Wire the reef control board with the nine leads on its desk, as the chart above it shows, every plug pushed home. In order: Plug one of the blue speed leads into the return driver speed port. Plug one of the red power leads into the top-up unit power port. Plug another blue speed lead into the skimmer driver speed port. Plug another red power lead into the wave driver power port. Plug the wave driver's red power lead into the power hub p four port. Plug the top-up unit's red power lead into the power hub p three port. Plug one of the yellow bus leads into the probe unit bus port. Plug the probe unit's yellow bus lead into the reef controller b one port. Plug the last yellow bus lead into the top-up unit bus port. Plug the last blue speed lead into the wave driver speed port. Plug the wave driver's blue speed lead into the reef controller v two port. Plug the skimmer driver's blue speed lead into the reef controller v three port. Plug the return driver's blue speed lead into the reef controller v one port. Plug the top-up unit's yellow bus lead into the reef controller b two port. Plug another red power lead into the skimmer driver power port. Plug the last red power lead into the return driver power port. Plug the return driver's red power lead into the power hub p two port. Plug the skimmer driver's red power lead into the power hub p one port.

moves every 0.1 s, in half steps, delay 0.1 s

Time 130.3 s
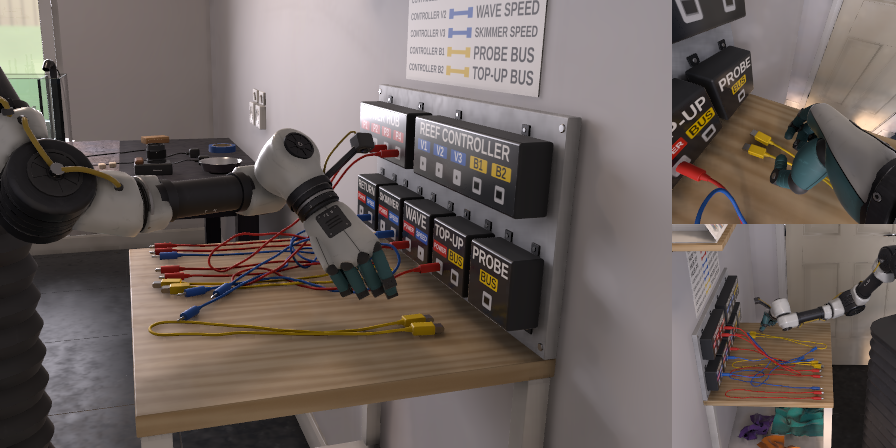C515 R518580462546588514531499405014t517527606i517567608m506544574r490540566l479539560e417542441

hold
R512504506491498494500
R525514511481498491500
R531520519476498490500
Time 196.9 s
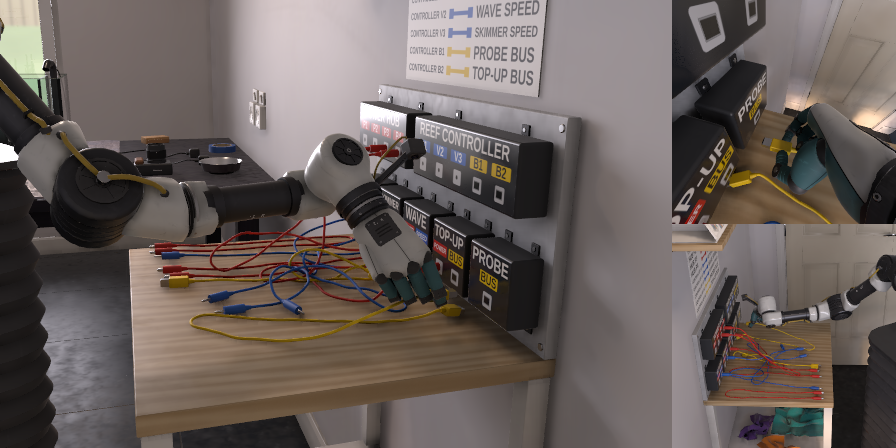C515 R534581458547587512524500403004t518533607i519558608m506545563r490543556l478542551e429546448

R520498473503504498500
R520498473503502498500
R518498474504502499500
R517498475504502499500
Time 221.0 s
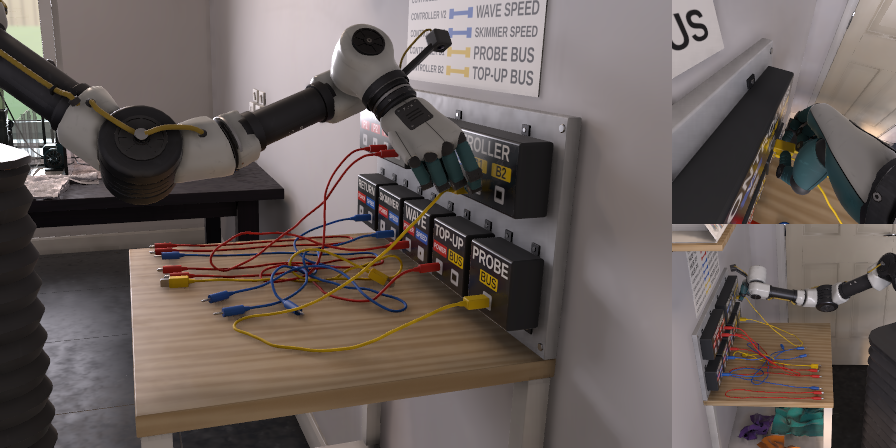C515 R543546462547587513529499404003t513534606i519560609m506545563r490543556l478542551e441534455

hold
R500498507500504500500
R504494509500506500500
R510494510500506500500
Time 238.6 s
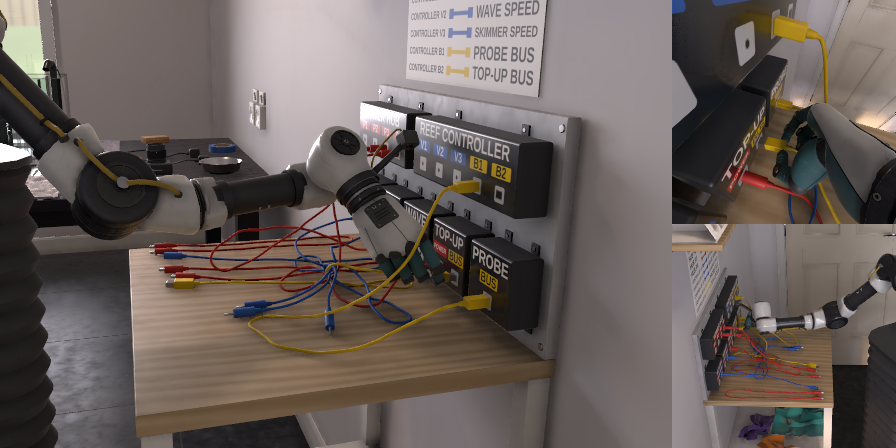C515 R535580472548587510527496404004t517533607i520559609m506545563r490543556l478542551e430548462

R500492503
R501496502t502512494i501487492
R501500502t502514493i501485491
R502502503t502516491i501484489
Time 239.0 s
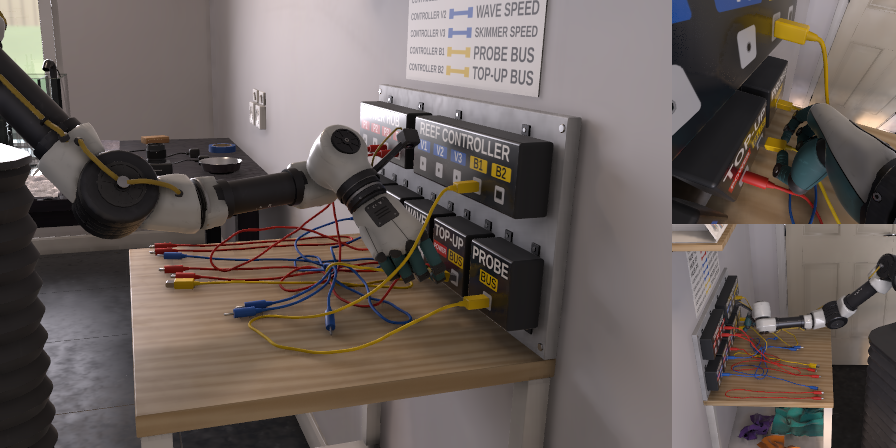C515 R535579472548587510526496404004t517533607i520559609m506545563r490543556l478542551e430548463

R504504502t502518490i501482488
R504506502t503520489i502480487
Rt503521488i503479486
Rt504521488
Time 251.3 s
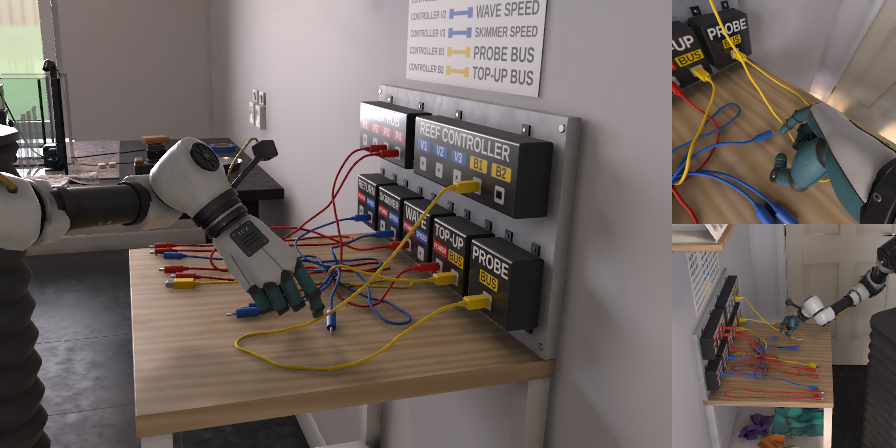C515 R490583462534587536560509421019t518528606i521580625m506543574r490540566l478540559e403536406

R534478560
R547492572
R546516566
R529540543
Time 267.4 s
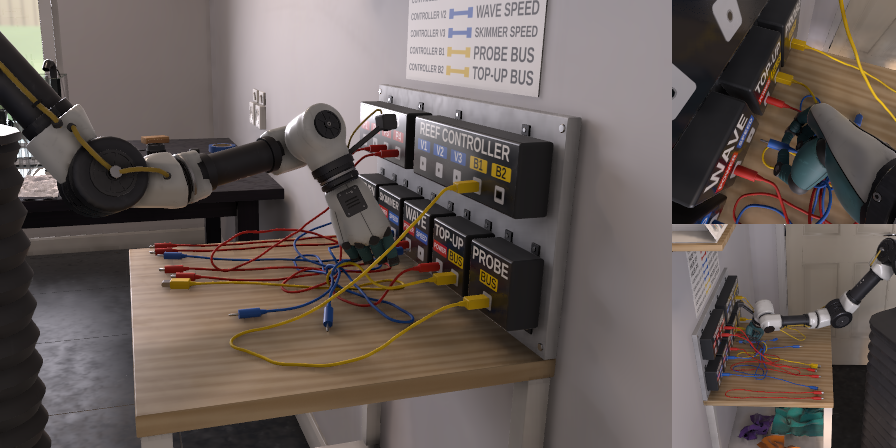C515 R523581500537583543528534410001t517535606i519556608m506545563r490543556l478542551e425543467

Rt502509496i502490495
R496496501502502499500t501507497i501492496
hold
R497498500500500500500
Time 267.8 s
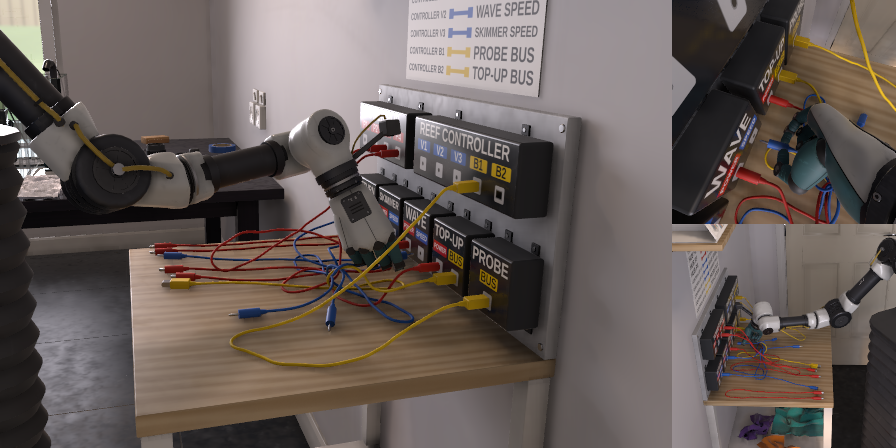C515 R524582500537582543528534410001t517535606i519556608m506545563r490543556l478542551e426543468

hold
R503496500499504498500
R508494501499510498500
R512494503500510500500
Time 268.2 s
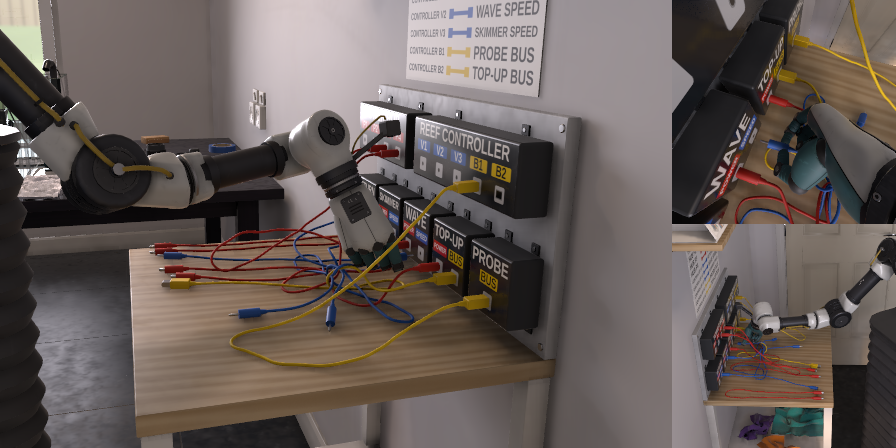C515 R524582500538582542527534410001t517535606i519556608m506545563r490543556l478542551e426543468

R512496503500506500500
R508496504
R505490504
R507488502t502508496i501491495
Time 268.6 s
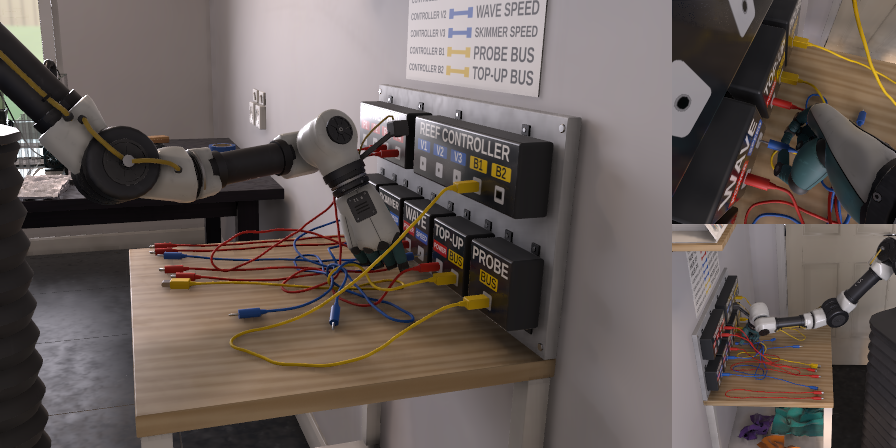C515 R526582500539583540522534409001t516535606i519556608m506545563r490543556l478542551e428540471

R508488501t502510496i501489494
Rt503511495i502488493
Rt503513494i503487492
Rt504514493i503485491
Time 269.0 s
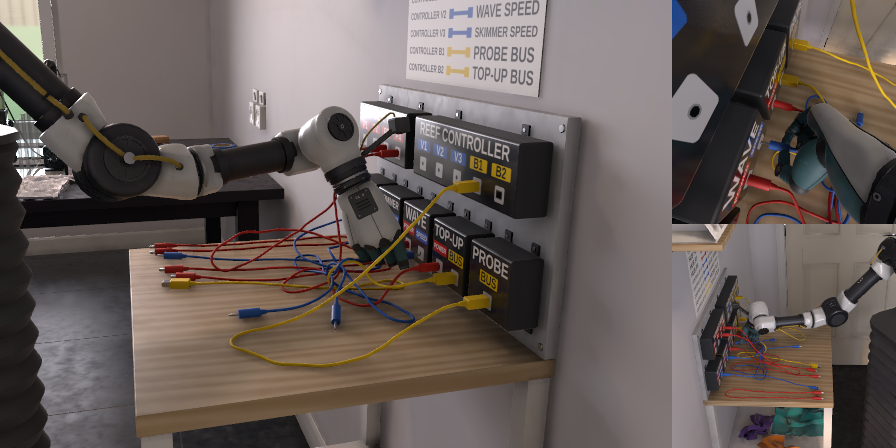C515 R527581500539583540522534408001t515535606i518556608m506545563r490543556l478542551e428540472

Rt504516492i503484490
R505494504
hold
R498494501
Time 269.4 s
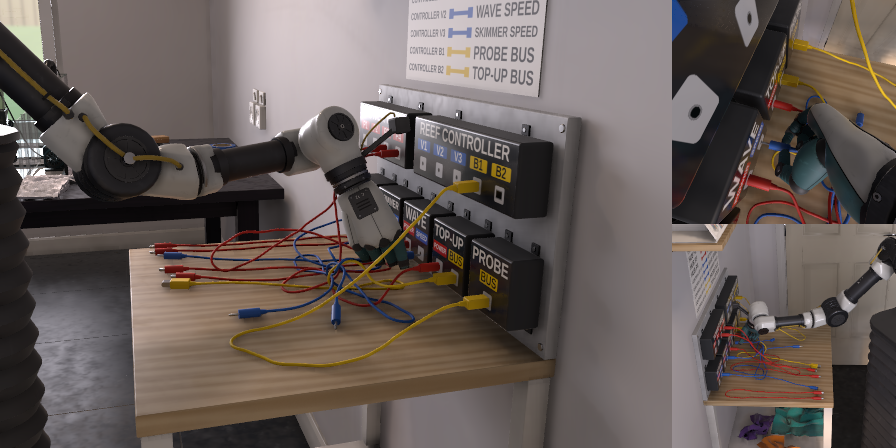C515 R527581500539583540522534408001t515535606i518556608m506545563r490543556l478542551e428540472

R489496498
R483504497
R480510497t503512494i503488493
R486504498t502507497i502492496
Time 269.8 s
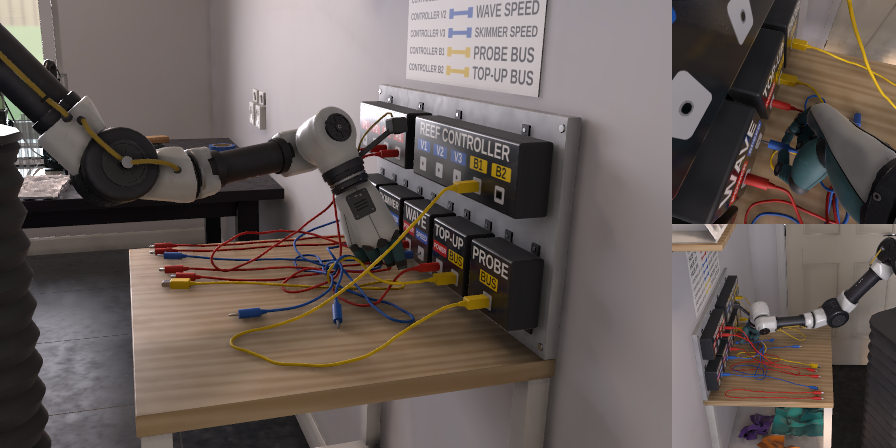C515 R526581500540583540523534409001t516535606i518556608m506545563r490543556l478542551e427541470

hold
hold
hold
hold
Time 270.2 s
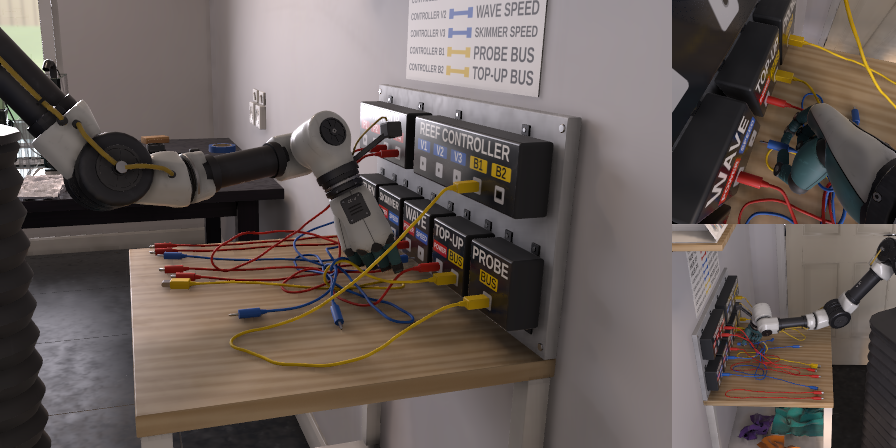C515 R524583500540583540523534409001t517535606i520556609m506545563r490543556l478542551e426542470

R504490502502500499500
R510482503
R512484503
R510492503
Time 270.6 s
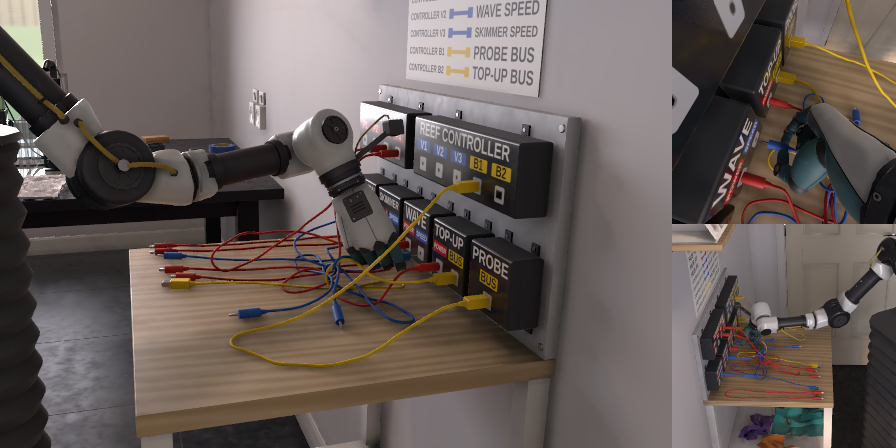C515 R525581500540582541523534409001t517535606i520556609m506545563r490543556l478542551e427541470

R505494504
R502490503
R503494500t502509496i501491494
R504496502t502510495i501489493
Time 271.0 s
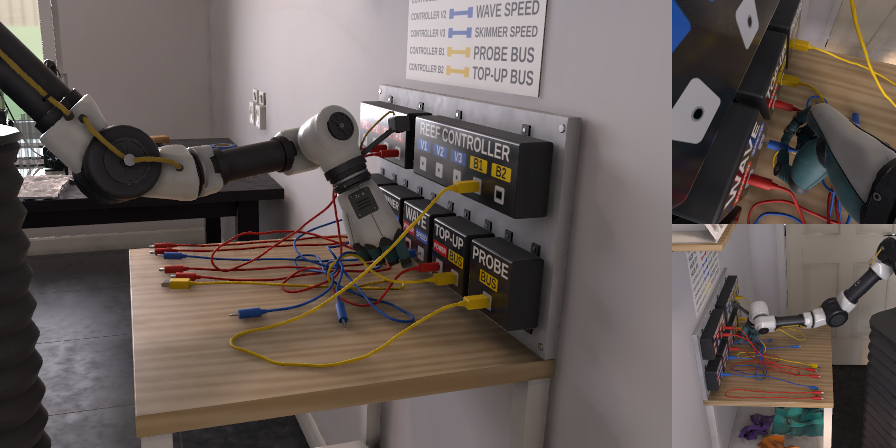C515 R527581500540582541523534409001t517535606i520557609m506545563r490543556l478542551e428540471

R504498502t502512494i501488492
Rt503513493i502486491
Rt503515492i502485490
Rt503516491i501484489
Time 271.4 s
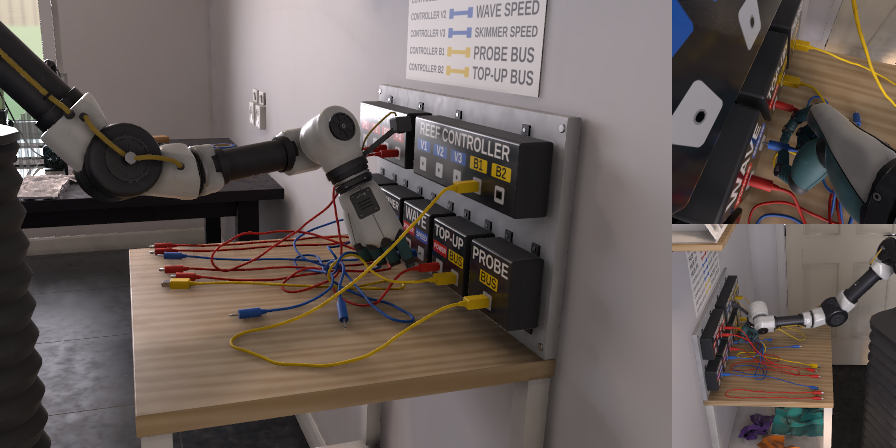C515 R528581500540582541522534409001t517535606i521557609m506545563r490543556l478542551e429540472

hold
Rt504517491i504483489
R502496503t505524485i506477483
R506496505t505525483i506476481
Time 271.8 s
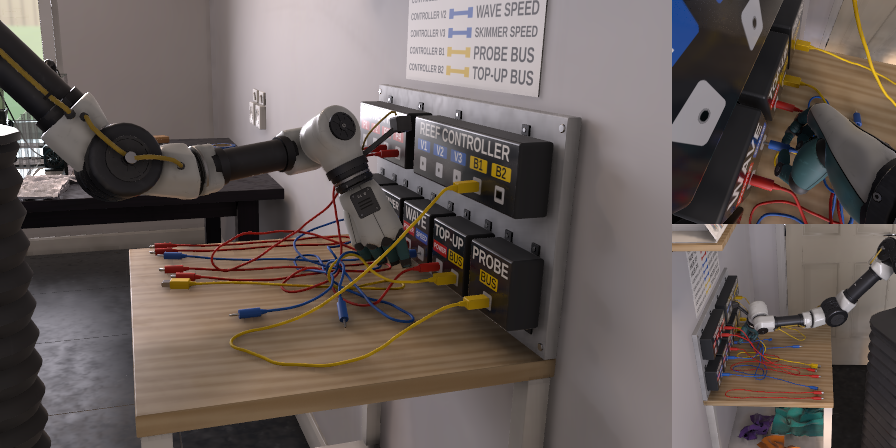C515 R528581501540582541523534409001t516535606i518556609m506545563r490543556l478542551e429539472

R510496507
R516496508t505526482i506475480
R516494508
R519494509
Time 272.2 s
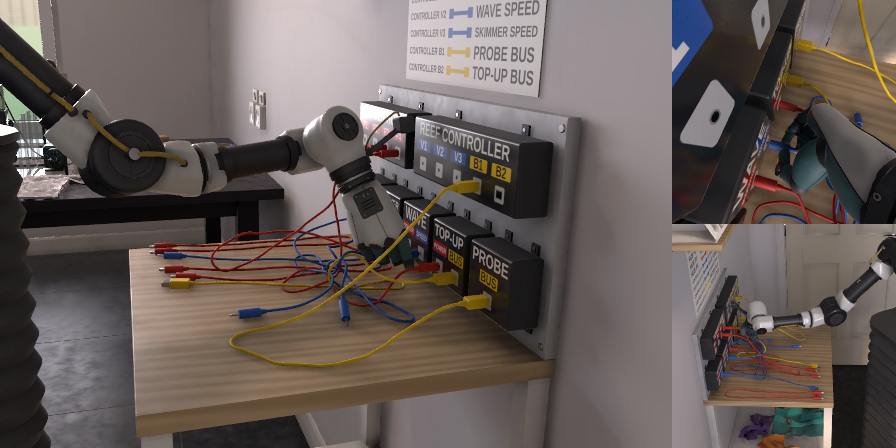C515 R529581501540582541522534409000t515536606i518557609m506545563r490543556l478542551e430538473

R519494509
hold
R505496504
R498498501
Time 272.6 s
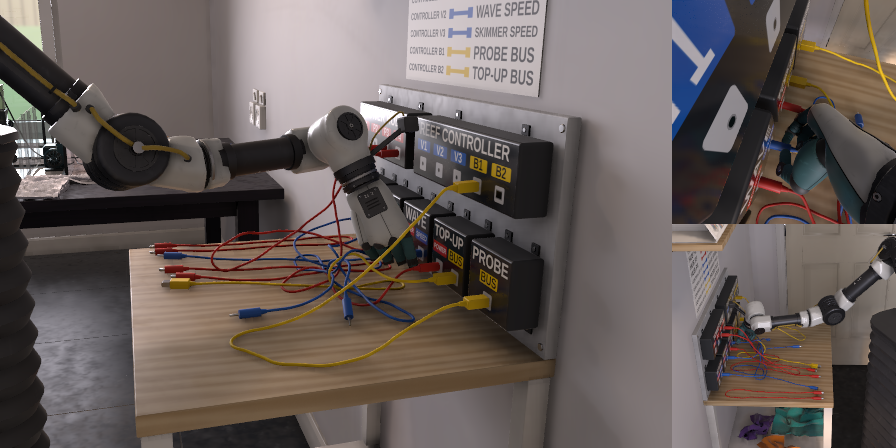C515 R530581502540582541522534409000t514536606i518557609m506545563r490543556l478542551e431537475

R496498501
R496498501
hold
hold
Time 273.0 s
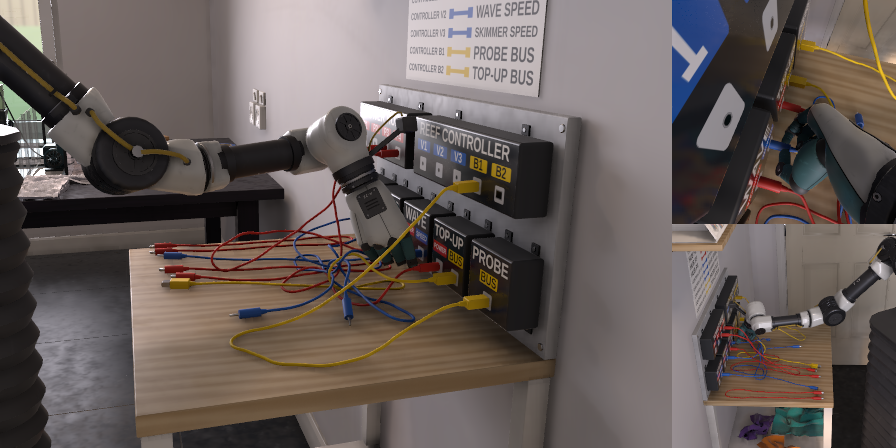C515 R530581502540582541522534409000t515536606i518557609m506545563r490543556l478542551e430538474

Rt506524483
Rt505516490i504484488m500499503r500498502l500499501
Rt503502498i501500496m500498507r500499504l501497504
Rt502492501i499510499m500500508r500498509l500499506
Rt501490502i498511500m500500507l500499505
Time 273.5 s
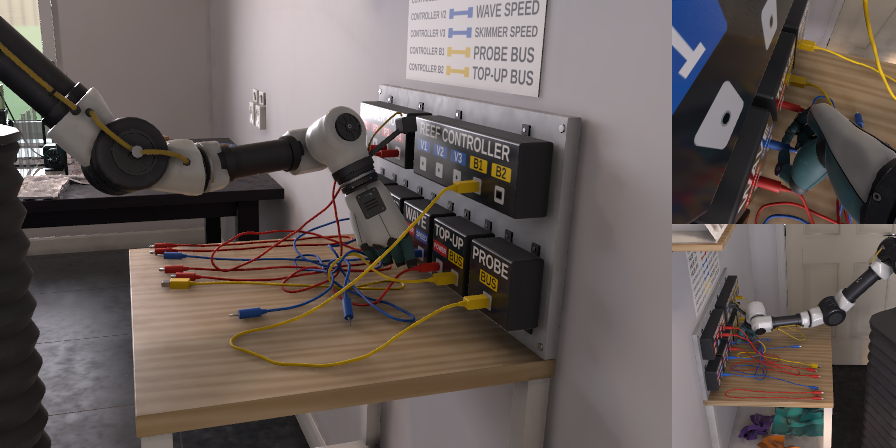C515 R530581502540582541523534409000t516535606i518557608m506544565r490542557l478541552e430538474

Rt501490502i499509501m500500505l500499503
Rt500497500i499503500r500500502l500500503
Rt500501499i500499500l501500502
R493490498i500499500
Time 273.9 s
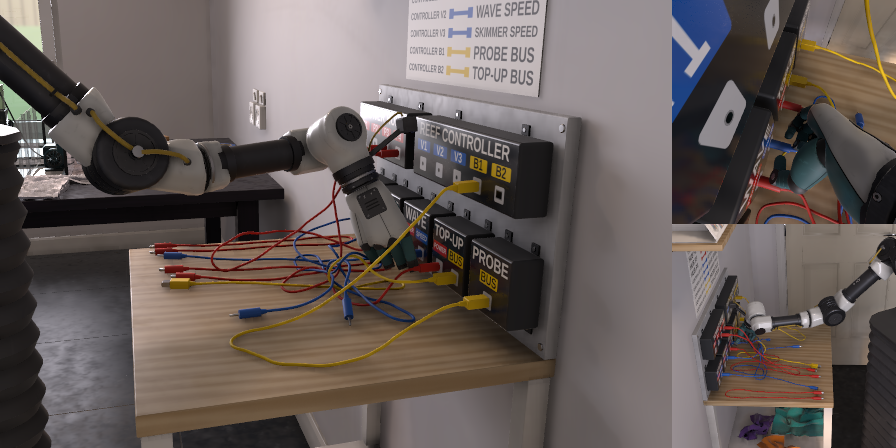C515 R530581502540582541523534409016t518525607i517568608m506544574r490540565l478539558e430538474

R480470493
R462450488499498498500
R437438482497492500500
R423438479496484501500
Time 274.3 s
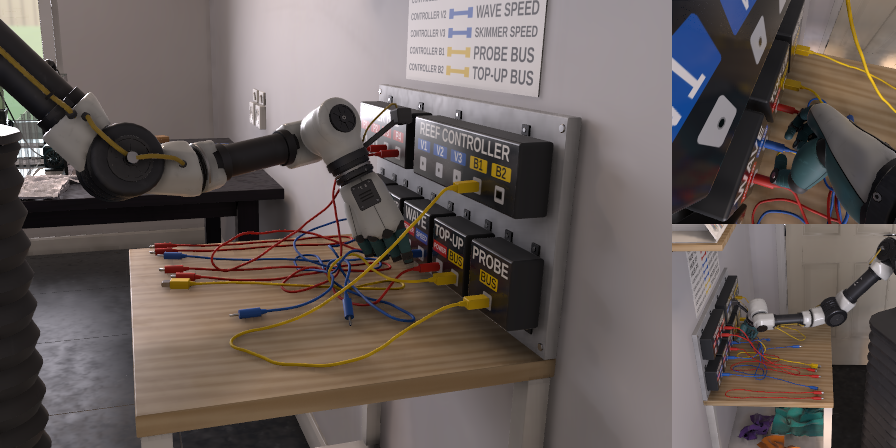C515 R527576500540582541523534409013t517527606i517567608m506544574r490540566l479539559e428540470

R425448483491474501500
R433460487486464501500
R436466490482456503500
R433466490481450504500
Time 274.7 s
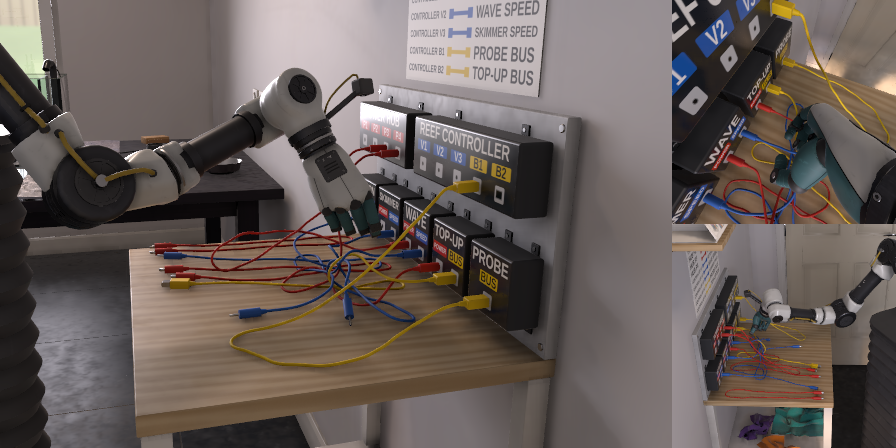C515 R512566497533585542538528412013t517527606i517567608m506544574r490540566l479539559e422546459

R430466489478442504500
R433468490476436505500
R441472494476430505500
R453474500478428507500
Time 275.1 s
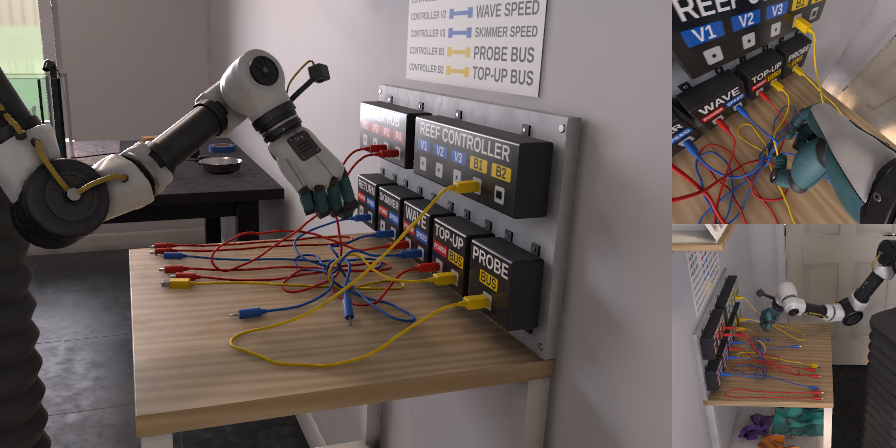C515 R500561495518591539564519426013t517527606i517567608m506544574r490540566l479539559e417548448

R468482504478428507500
R480488507479428505500
R490492507479426505500
R496494508482428506500
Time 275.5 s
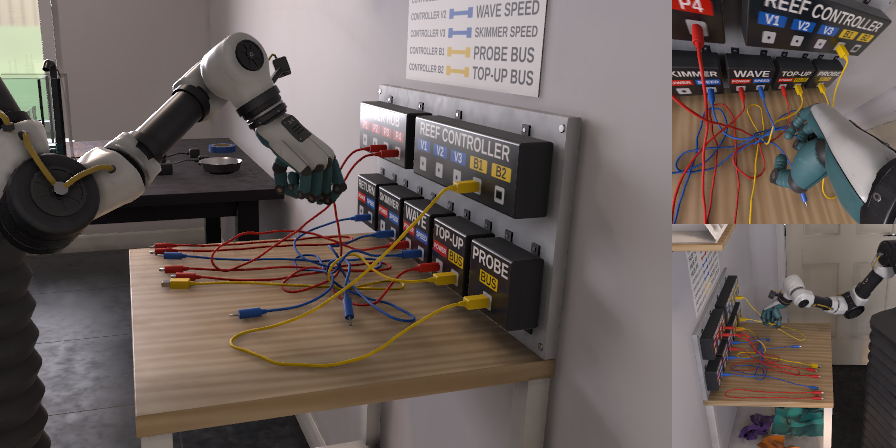C515 R491557494495597525594512469013t517527606i517567608m506544574r490540566l479539559e419545438

R503496508484428505500
R506498505482426503500
R507498502484426502500
R506498501486426501500
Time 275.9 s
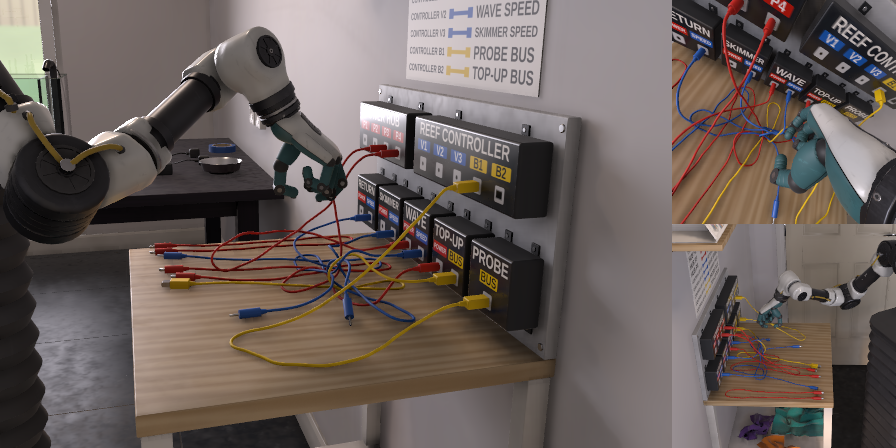C515 R491557495484599506597515518013t517527606i517567608m506544574r490540566l479539559e425539432

R503500500486428498500
R500504497488426497500
R495506494488426497500
R493506490488426497500
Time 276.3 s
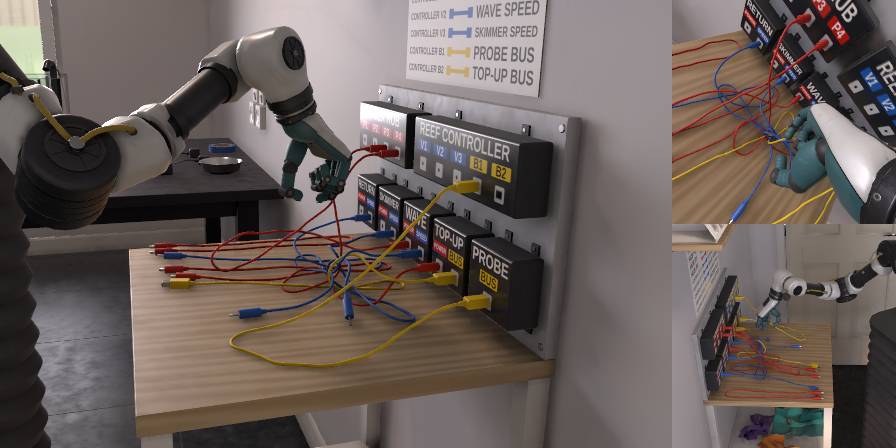C515 R492558494485598489580518557013t517527606i517567608m506544574r490540566l479539559e429534428

R492508489488426497500
R492510486489426498500
R493510480492424499500
R495510476494424499500
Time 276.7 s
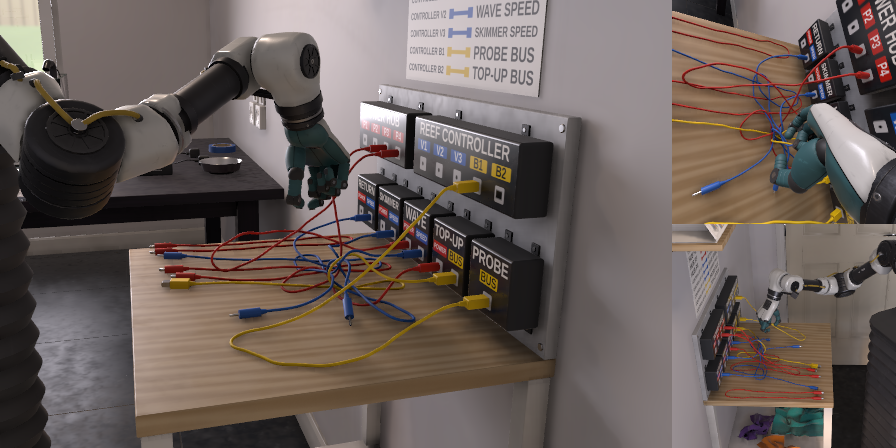C515 R491561490498597474536525590013t517527606i517567608m506544574r490540566l479539559e432530425

R502512472496424501500
R506512468498426501500
R511512465502426499500
R516514461503424498500
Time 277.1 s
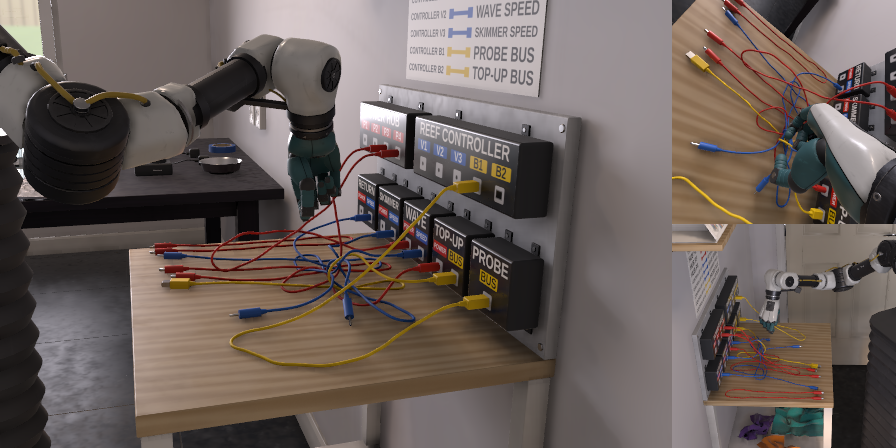C515 R492563485512596474486528595013t517527606i517567608m506544574r490540566l479539559e435525422

R520516456505424496500
R523516456508426494500
R523518456510432493500
R521518460510438493500
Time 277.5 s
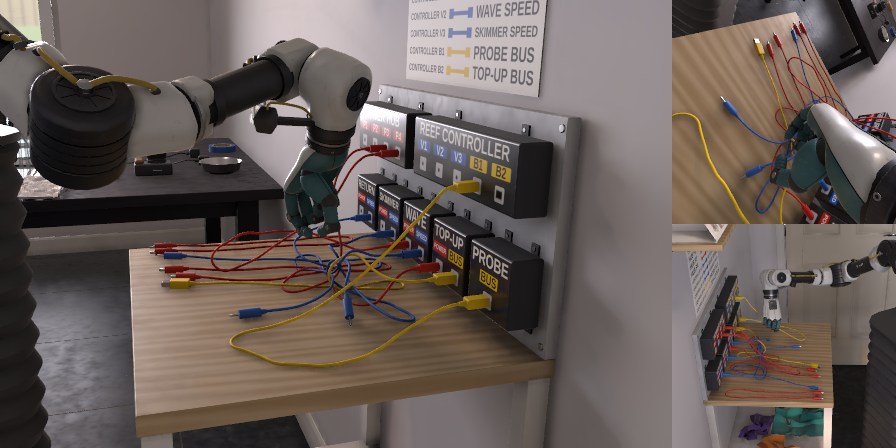C515 R496567477525596487441526576013t517527606i517567608m506544574r490540566l479539559e437521421

R514518465508446494500
R510516470508452494500
R510514476508458494500
R509516481509464496500
